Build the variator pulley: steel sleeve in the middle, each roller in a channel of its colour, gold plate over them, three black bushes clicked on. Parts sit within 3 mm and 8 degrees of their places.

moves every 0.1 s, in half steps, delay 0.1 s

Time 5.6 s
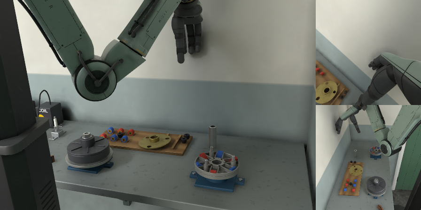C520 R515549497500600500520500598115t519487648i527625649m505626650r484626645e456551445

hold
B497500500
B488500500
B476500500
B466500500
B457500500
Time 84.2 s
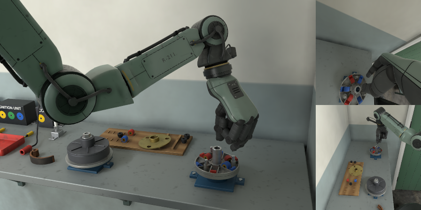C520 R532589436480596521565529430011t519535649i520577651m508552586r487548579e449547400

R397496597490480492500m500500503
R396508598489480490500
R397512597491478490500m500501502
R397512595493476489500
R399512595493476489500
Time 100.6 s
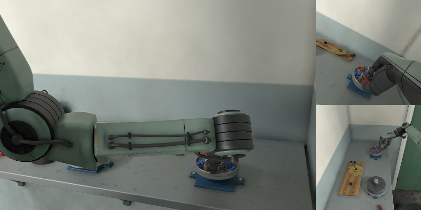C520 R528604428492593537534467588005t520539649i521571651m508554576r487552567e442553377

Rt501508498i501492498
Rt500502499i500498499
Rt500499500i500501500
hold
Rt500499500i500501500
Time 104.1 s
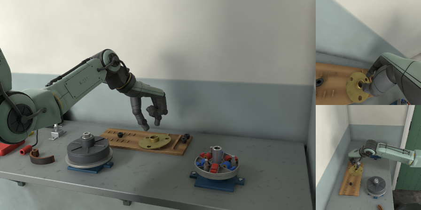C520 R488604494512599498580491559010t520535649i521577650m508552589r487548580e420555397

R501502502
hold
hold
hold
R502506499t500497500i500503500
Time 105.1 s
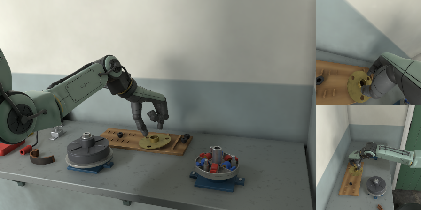C520 R488608494512599498580491559022t520527649i520585650m508552589r487548580e420555397

R504522499
R504520499
R502518499
R502516499
R500508500
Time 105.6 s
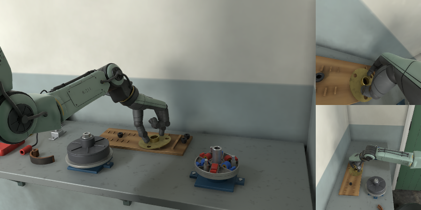C520 R489614494512599498580491559023t520527649i520585650m508552589r487548580e421555397

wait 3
R500502500
hold
hold
Rt500505500i500496500
Rt500506500i500494500
Rt500506500
Rt500506500i501494500
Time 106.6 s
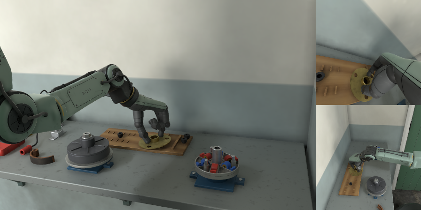C520 R489614494512599498580491559017t519530649i520582650m508552589r487548580e421555397

Rt500505500i501494500
Rt500502499i500498499
Rt501506498i501494498m500500499r500500499
Rt501511497i501489497m500500496r500500496
Rt501514497i502487497
Rm500500496r500500496
R500496500m500500496r500500497
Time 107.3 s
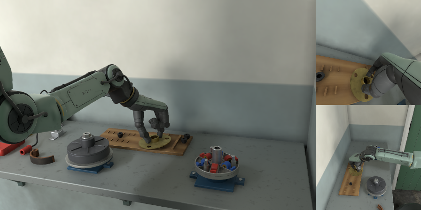C520 R489615494512599498580491559013t519533649i521578650m508552586r487548576e421555397

R498484501m500500496r500500497
R506468490500500500500m500500496r500500497
R523454469500504500500m500500496r500501497
R541446444501510502500
R558446423501514504500m500500496r500501497
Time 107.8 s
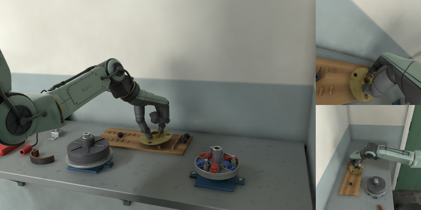C520 R492607489512599498582491557013t520533649i521578650m508552580r487549571e420556394

R570450411501520504500
R573454406502524506500
R574454406502526506500m500502499r500501498
R574456406503528503500
R574460406503526503500
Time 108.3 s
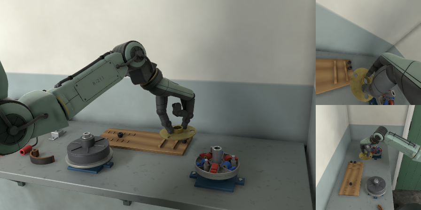C520 R509595467506600499591495541013t520533649i521578650m508553576r487550569e422556390

R574466406501524504500t502513497r500501499
R570480413501522504500
R559500426501516502500
R541514450500510500500
R519518476500506500500
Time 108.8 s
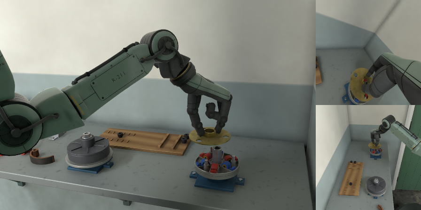C520 R529589443502600501598498521014t520533649i521578650m508554576r487551567e428556388

R504516493
R502508499
R500504500
R500500500
hold
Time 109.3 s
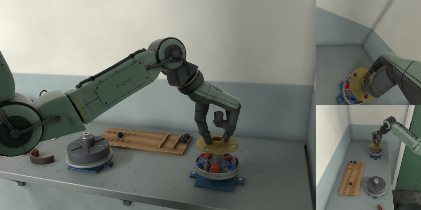C520 R531593440502600501598498519014t520533649i521578650m508554576r487551567e428556387

hold
hold
hold
R500508500
R499520498501498498500
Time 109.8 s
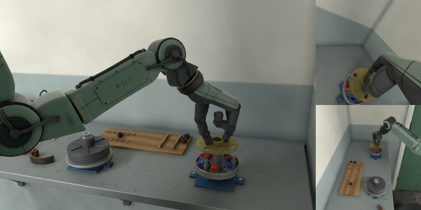C520 R531593440502600501598498519014t520533649i521578650m508554576r487551567e428556387

R499528498
R499532498500498500500
R500530500
R500524500
R500512500
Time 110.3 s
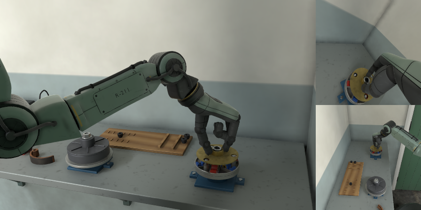C520 R531600440503600501598497520014t520533649i521578650m508554576r487551567e427556386

hold
hold
hold
hold
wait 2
R498500501t501506499i501494499
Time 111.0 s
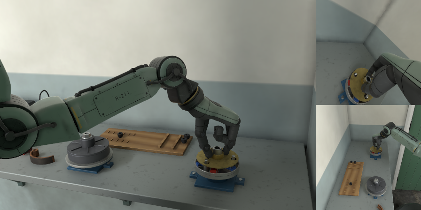C520 R531602440503600501598497520014t520533649i521578650m508554576r487551567e427556386

Rt499500500i500499500
Rt500499500i500501500
hold
Rt500499500i500501500
Ri500501500
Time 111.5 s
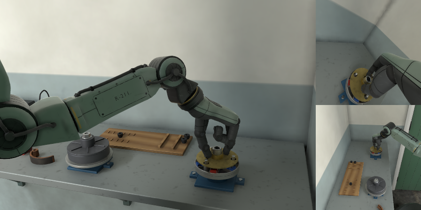C520 R531602440503600501598497520017t520531649i521581650m508554576r487551567e427556386

Rt500496500i499504500
hold
Rt500498500m500499503r500499503
Rm500498508r500497507
R499494498m500498509r500498509
R499482498i500499500m500499508r500498508
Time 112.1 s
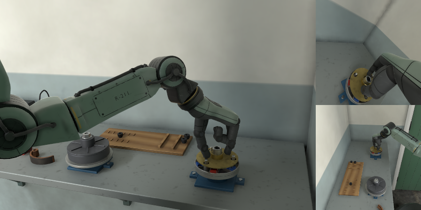C520 R531602440503600501598497520021t520528649i520584650m508553581r487549572e427556386

R491466506m500500506r500500506
R478450520500502500500m500500503
R455454543500504500500m500501503r500500502
R431472566500504500500
R414492583500506500500
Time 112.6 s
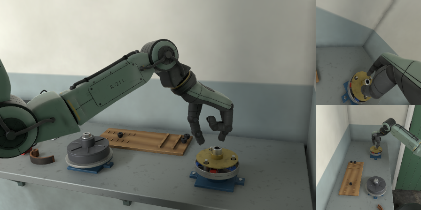C520 R524592446503600501598496518021t520528649i520584650m508552589r487548579e424556387

R411508588501508502500
R411518588499508502500
R413522587499508502500
R413524587501510502500
R411524588500510500500
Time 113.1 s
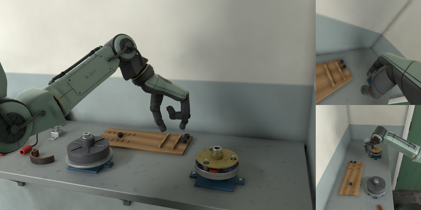C520 R501594468503600500599497511021t520528649i520584650m508553590r487548579e421556391

R411522586500510500500
R411522586501508502500
R413522585501508502500
R415522586501508502500
R421520579501506502500
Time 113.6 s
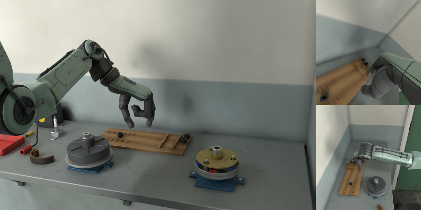C520 R474601494505600500600495501021t520528649i520584650m508553590r487548579e418552409

R432516565501504502500
R451512548
R468506529
R483502515
hold
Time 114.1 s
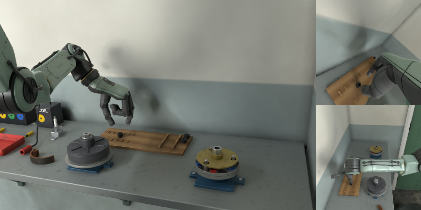C520 R460605507504600499600496498021t520528649i520584650m508553590r487548579e416549419

R500500500501502502500
hold
R500500500500500500500
hold
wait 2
R502510499t500505500i501495500
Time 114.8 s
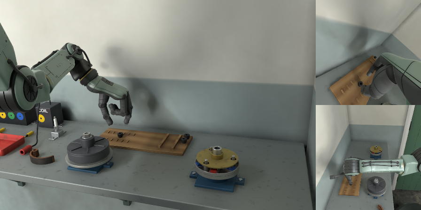C520 R459605508503600500600497497021t520528649i520584650m508553590r487548579e415548419

R502524501t500503499i501496499
R502538501t500507498i501492498m500500498r500500499
R502546499t500502500i500498500m499500500r500500501
R500540500t500502500i500498500r500501500
R500526500t500505499i500495499m500500498r500500498
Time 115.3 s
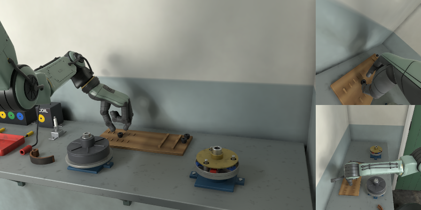C520 R459613508503600499600497497012t520534648i521577649m508553588r487548579e416548420

R500510500t500499500i499500500m500500501r499500500
Rt500501500i500499500m500500501r500500501
R500500500t500504499i501496499m500500499r500500499
Rt500499500i500501500m500500501r500500501
Rt499498501i499503501
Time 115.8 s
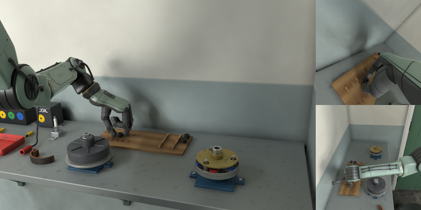C520 R459616508503600500600497497009t520536648i521575649m508553589r486549579e416548420

hold
hold
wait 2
Rt500505500i500495500
Rt500506500i501494500
Rt500506500i501493500
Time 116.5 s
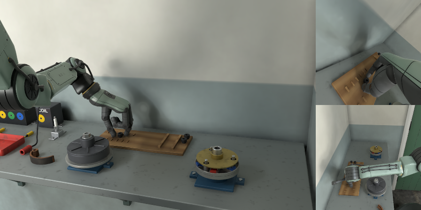C520 R459616508503600500600497497007t519537649i521575651m508552590r486548580e416548421

Rt500505500i501493500
Rt500502499i500497499m500500499
Rt501506498i501493498m500500497r500500497
R500494500t501507497i501494497m500499496
R499480498t501509498i501492498m500500496r500500496
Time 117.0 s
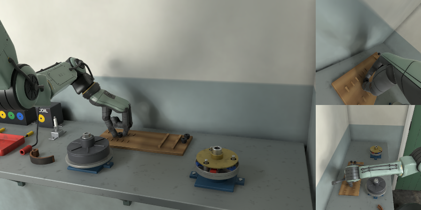C520 R459616508503600500600497497004t519539649i521572650m508552587r486548578e416548420

R512466482m500500496r500500496
R536462455m500500496
R560462428m500500496r500500497
R577468409t501507498m500500496r500501497
R585474399
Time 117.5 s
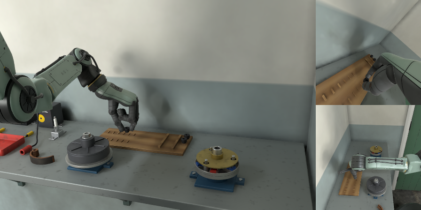C520 R471606494503600500600497497004t519539649i521572651m508553581r486549573e418553407

R586478395m500500497r500501497
R586478395
R585480397
R586480396m500501499r500501499
R586480396
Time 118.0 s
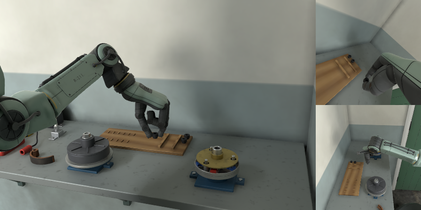C520 R496600465503600500600497498004t519539649i521572651m508553579r486550570e418557390

R586480396
R586482396
R582488402
R573496415
R554504438
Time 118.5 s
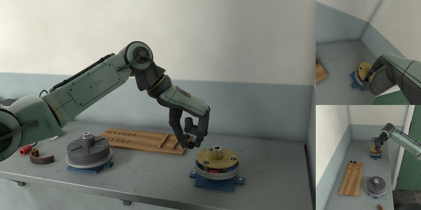C520 R519596438503600500600497498005t519539649i521572651m508554578r486551569e419557384

R530512465
R513512486
R505508495
hold
R502502499
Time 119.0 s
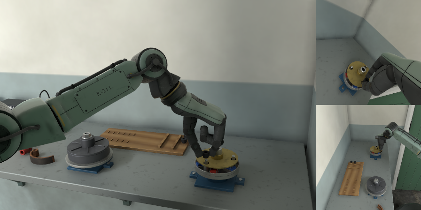C520 R523598433503600500600497497005t519539649i521572651m508554578r486551569e420557383

hold
hold
hold
hold
R498506501499500496500
R500512500500500494500
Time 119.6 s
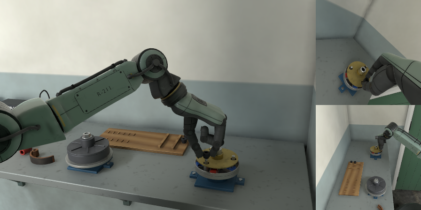C520 R523598433504600500600496497005t519539649i521572651m508554578r486551569e420557383

R499516498
R499516498
R500512500
hold
R500500500
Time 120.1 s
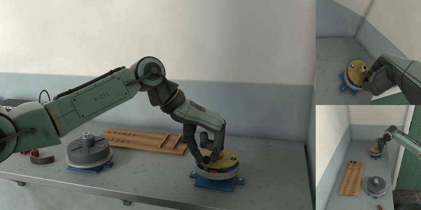C520 R524602433506600500600494497005t519538649i521571651m508554578r486551569e418557382

hold
hold
hold
hold
Rt500504499i500496499
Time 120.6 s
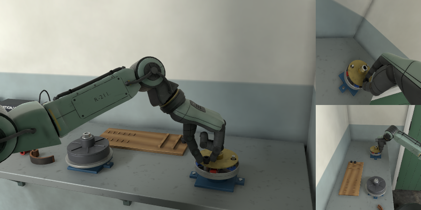C520 R523602433506600500600494497005t519539649i521571651m508554578r486551569e418557382

Rt501500500i500499500
Rt500499500i500501500
Rt500499500
Rt500499500i500501500
Rt500499500i500501500
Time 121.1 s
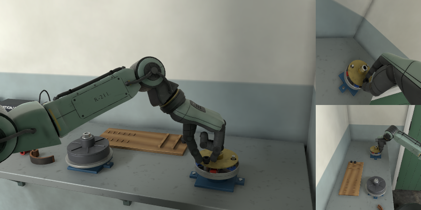C520 R524602433506600500600494497007t520537649i521573651m508554578r486551569e418557382

Rt500495500i499505500m500500501r500500501
Rt500496500m500499505r500499505
Rt500498500m500500505r500499506
Rt500501500m500501505r500499506
Rt500502500i500500499m500501504r500499505
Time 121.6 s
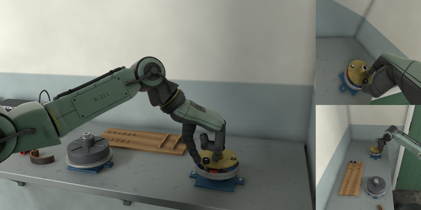C520 R524602433506600500600494497013t519533649i520578651m508553583r486549575e418557382

Rr500499504
R500494500m500500503
R498482501
R497466505500496500500m500500502
R495448514500488500500r500500501
